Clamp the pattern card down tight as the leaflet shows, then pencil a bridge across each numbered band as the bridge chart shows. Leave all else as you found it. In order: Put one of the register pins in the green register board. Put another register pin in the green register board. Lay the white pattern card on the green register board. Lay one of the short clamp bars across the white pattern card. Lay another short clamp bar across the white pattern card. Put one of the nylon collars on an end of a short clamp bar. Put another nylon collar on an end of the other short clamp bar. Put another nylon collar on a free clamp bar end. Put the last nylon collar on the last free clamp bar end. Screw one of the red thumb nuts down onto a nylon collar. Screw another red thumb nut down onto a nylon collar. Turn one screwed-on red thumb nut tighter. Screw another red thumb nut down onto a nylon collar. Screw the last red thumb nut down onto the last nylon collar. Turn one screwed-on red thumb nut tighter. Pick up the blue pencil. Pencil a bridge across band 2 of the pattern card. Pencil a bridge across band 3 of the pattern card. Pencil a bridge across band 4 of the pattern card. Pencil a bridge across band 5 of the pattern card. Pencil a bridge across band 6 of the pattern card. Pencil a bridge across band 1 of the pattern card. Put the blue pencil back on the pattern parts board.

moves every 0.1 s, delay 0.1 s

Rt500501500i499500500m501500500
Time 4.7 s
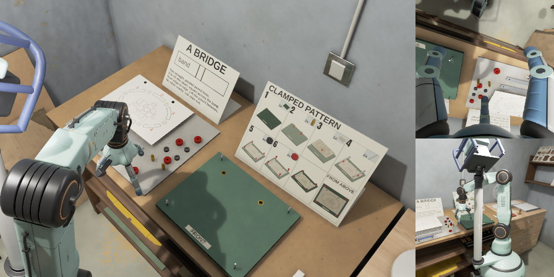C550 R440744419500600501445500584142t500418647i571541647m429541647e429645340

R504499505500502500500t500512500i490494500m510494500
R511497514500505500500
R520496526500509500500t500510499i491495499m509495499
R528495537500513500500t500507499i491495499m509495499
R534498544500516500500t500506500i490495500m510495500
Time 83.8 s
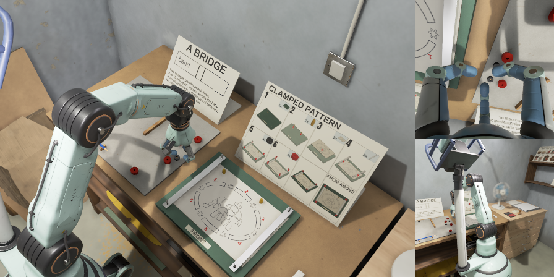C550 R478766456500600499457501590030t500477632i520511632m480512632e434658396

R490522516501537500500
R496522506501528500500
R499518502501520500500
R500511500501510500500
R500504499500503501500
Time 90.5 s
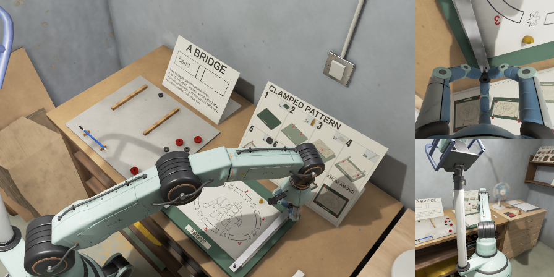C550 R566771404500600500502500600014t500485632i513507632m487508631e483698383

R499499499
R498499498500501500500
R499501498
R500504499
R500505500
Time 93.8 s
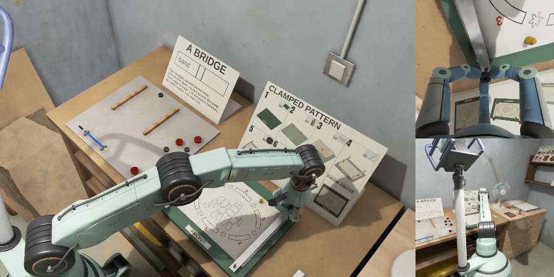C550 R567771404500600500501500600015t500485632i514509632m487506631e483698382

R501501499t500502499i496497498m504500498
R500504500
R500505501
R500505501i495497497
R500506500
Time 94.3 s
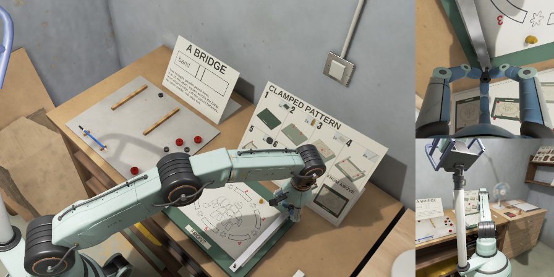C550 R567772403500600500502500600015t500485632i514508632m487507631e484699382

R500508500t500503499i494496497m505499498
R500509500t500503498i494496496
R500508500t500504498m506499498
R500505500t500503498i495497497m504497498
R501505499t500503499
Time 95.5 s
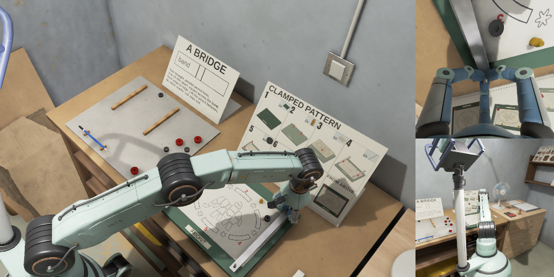C550 R567776404500600500501500600002t500490630i509505630m494503629e484700383

Ri495498498
R501501499
R501499499i496498498
R501490499500502500500i499499500m501500500
R498480499500504500500t500499500i501500500m499501500
R486474495500507500500t500496500i502501499m497502500
R472477490500509500500t500494500i504503499m495502500
R462489487500509500500t500489502i509506501m489506502
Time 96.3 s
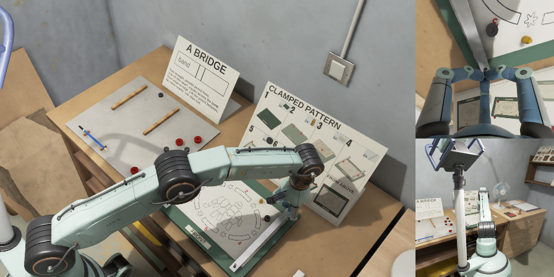C550 R563768402500600501509499600006t500488630i511505630m492505629e478688382

R461502487500509501500t500491502i508505502m490506502
R473512492500507501500t500493502i506504502m492505502
R488516497500505501500i503502501
R497512500m498501501
Rm499501501
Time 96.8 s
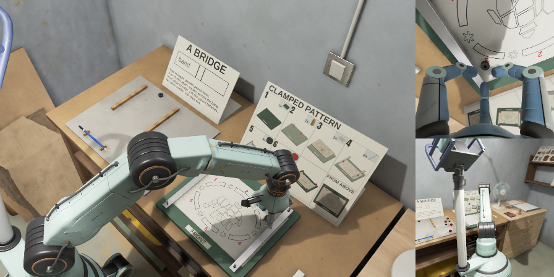C550 R549771398500600501522499598029t500477632i519511632m481511632e470678381

hold
hold
R499508501499503500500t500501500
R498515502499505499500t500503499i497498498m503498498
R498517502t500501500i500500501m500499500
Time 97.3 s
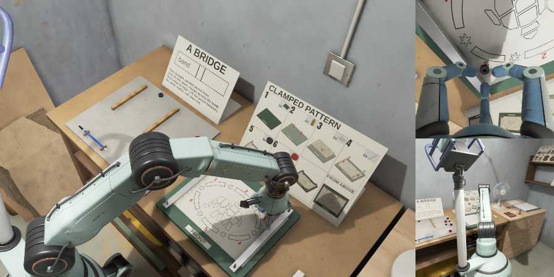C550 R549775398500600500526500597028t500478632i519511632m481511632e471678381

R499514500500501500500t500502499i497499499m503498499
R500508499t500502501i498499501m502499501
R501504499t500501500i498499499m502499499
R502504499t500503499i496497498m504497498
Rt500505498i493496496m506496496
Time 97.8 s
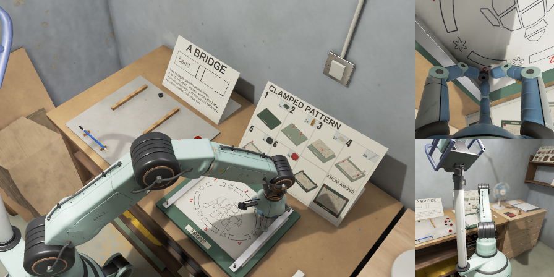C550 R548778399500600500527500596021t500481631i516509631m484509631e471680382

hold
Rm504497499
R501501499t500503500i497498499
hold
Rm504497498
hold
R501500499
R501491499500499500500
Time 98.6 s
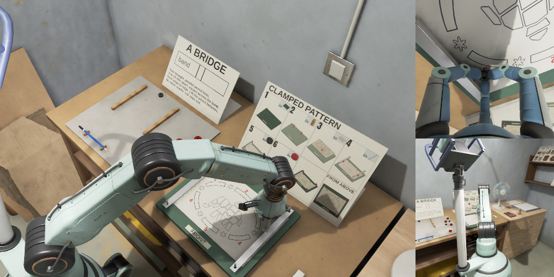C550 R549778398500600500527500596015t500484631i513508630m487508630e472680382

R502481500500497500500
R510473503500494500500t500501499i499499500m501499499
R520472506500493500500
R530485509500493501500i498499499m502498499
R536498511500493501500t500502499i497499498m503498498
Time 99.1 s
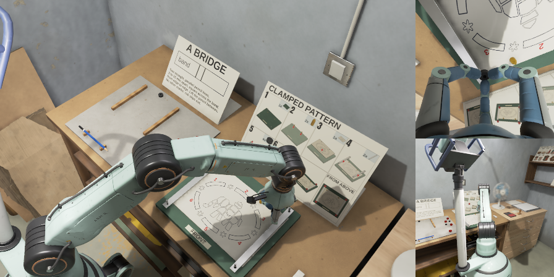C550 R556767401500600500517500599015t500484631i513507631m487508631e475684381

R531505510500495500500i497498498
R522506508500497499500t500503498m504498497
R511504504501498499500t500505498i495497497m505497497
Rt500504499i496498498m504497498
Rt500503499i497498499m503498499
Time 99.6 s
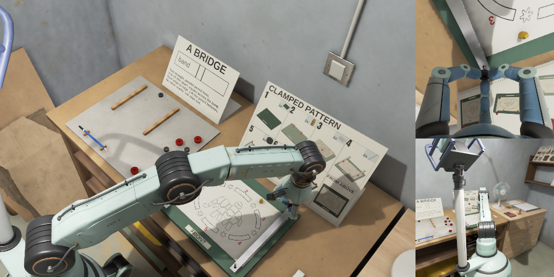C550 R566769404500600500511500599014t500485631i513508631m487508631e483698382

hold
hold
Rm503497498
R500501500
R500503500
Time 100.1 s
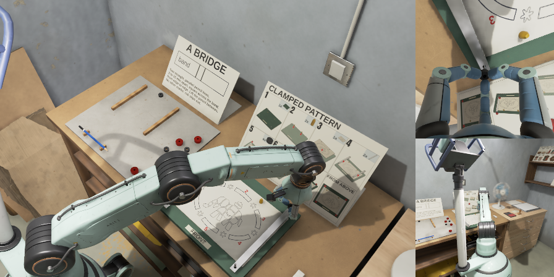C550 R566769404500600500511500599014t500485632i513507632m487508631e483697382

R499505500
R499505500
R500507500i496498498m504497497
R501506500m503498498
R500505500
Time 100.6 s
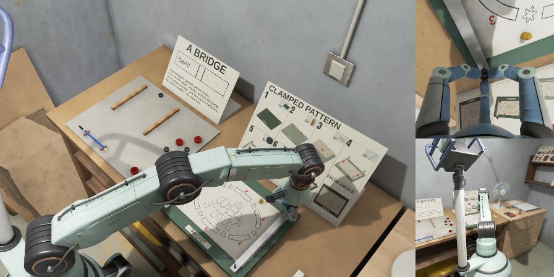C550 R566772404500600500511500599014t500485632i513507632m487508631e483698383

R500505500
R500505500
R500506500
R500506500
R500504500
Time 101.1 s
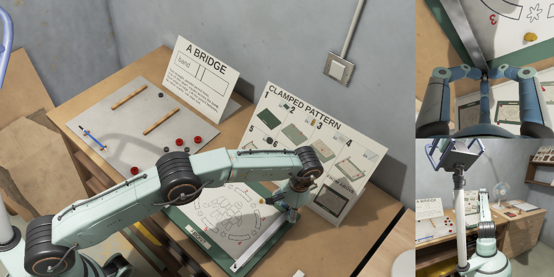C550 R566775404500600500511500599014t500485632i513507632m487508631e483699383

R500503500
Rm504498497
R500500500t500504497i495498497m505497496
Rm506497496
hold
Rt500504498
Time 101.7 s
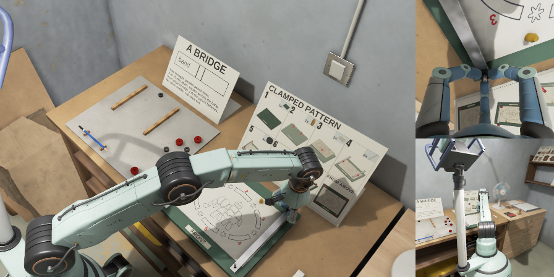C550 R566775404500600500511500599014t500485631i513508631m487508631e483698383

hold
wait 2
Rt500502499i498499499m502499499
Rt500499500i501500500m499500500
Rt500497500i502501500m498501500
Rt500495500i504502500m496502500
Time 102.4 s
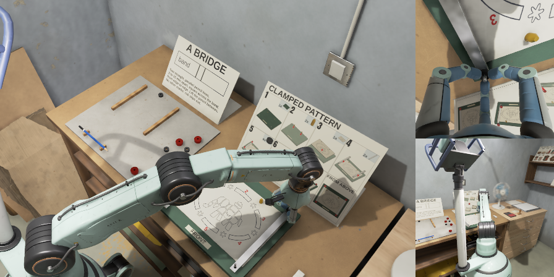C550 R566775404500600500511500599015t500484631i513508631m487508631e483698383

hold
Rt500497501i503502501m497502501
Rm498501501
Ri502501501m498501501
hold
hold
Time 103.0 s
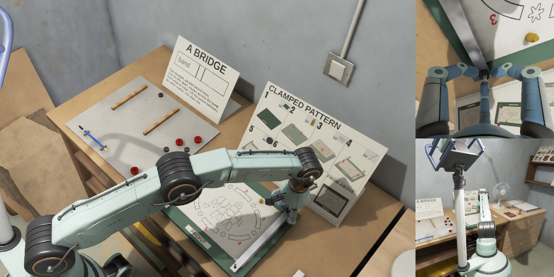C550 R566775404500600500511500599026t500479632i518510632m482510632e483698383

R500488501500502500500t500498500i502501500m498501500
R497477502500505500500
R485474512499509501500t500498500i502501500
R471477524499512501500
R458484534500513500500
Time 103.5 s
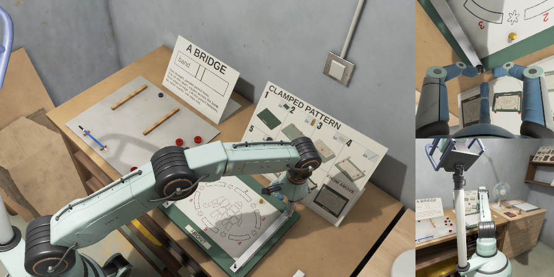C550 R560765409500600500524500597030t500477632i520511632m480511632e478690385

R450490538500514500500
R447493540500514501500
R449495540500513501500
R449497541500513500500
R448498541500514500500
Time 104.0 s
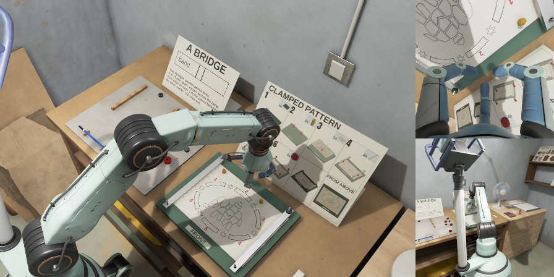C550 R535762428500600500545500589030t500477632i520512632m480511632e463675391

R448499541500514501500
R448501541500514501500
R449503540500513501500
R449504540501513501500
R448505541501514501500
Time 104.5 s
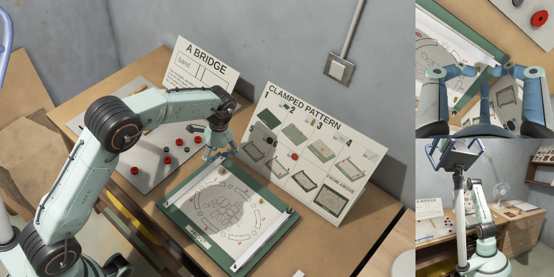C550 R504762453500600500569500573030t500477632i520512632m480511632e446665399

R450506540500514501500
R456516534500514501500
R466526526500513500500
R481528515501510500500
R493524505501506501500
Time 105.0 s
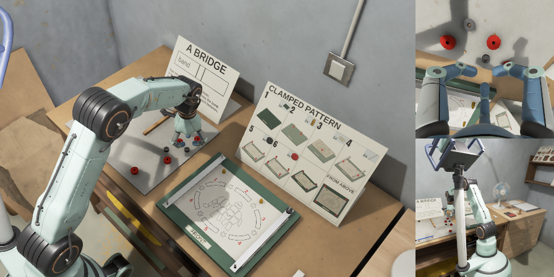C550 R484772469500600500584500554030t500477632i521512632m480511632e440667407

R499513500501503501500
R500504500
hold
hold
R501508500500500499500
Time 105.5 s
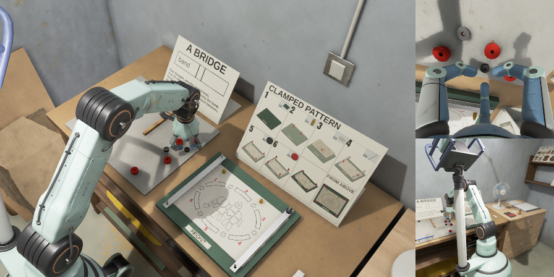C550 R483775469500600501585500552030t500477632i521512632m480511632e441669408

R501515500
R500517500
R500514499
R500509499
hold
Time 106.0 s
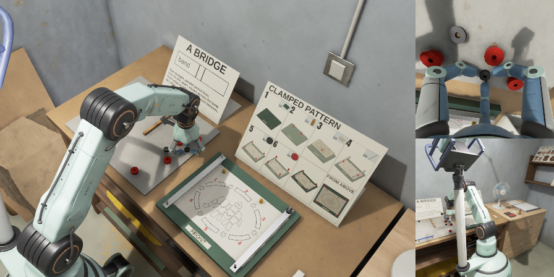C550 R484783469500600501585499552030t500477632i520511632m480511632e443671410

hold
Rt500505501i496498501m504498501
hold
Rt500505500i496498500
Rt500504500i495498500m504497500
Rt500503500i495498500m504497500
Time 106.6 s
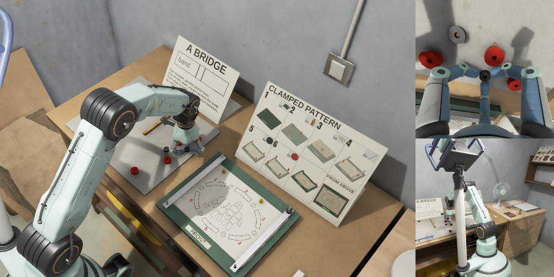C550 R484783469500600501585499552021t500482633i517509633m484509633e443671410

Rt500503500i496498500m504498500
Rt500499500i500499500m501500500
R500501500t500501499i497498498m503499498
Rt500503497i494496496m506497496
Rt500505497i493496495m507496495
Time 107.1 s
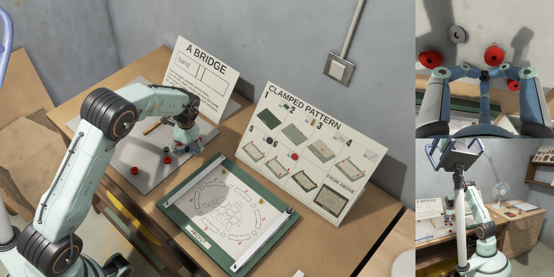C550 R484783469500600501585499552016t500483632i514508632m487508632e443671410

hold
hold
R500489500m505497497
R501476499
R508464496
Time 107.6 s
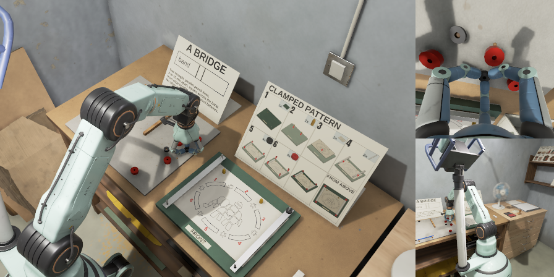C550 R484779469501600501585499552015t500484632i513508632m487507632e441669408

R519461492
R536472485500501500500
R549488479
R552501478500500500500
R547507480
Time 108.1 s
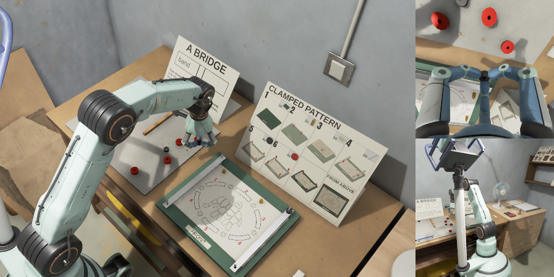C550 R501766461501600501586499552015t500484632i513508632m487507632e447669403

R534507485
R523505490
R512503495
hold
hold
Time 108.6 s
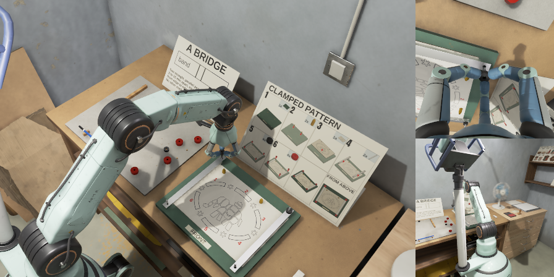C550 R515769455500600501586499552015t500484632i513508632m487507632e453673403

hold
hold
hold
R500502500
R500505500i495496497m505496496
R500506500
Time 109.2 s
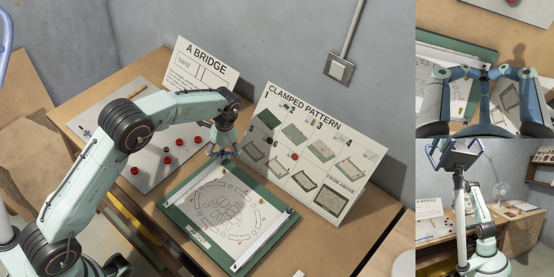C550 R515769455501600501586499552015t500484632i513508632m487507632e453674403

R500506500
R499505500
R499505500
R500505500
R500506500
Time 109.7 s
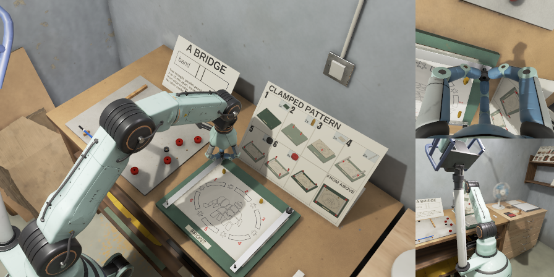C550 R514772455501600501586499552015t500484632i514507632m487507632e454675403

R500506500
R500505500
R500505500
R500505500
R500505500
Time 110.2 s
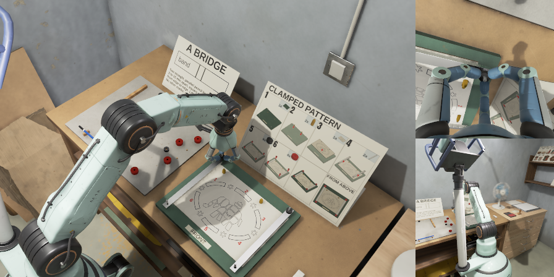C550 R514775456501600501586499552015t500484632i514507632m487507631e455676404

R500504500
hold
hold
R500500500
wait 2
Rm504496497
Rt500503498i497498498m503497498
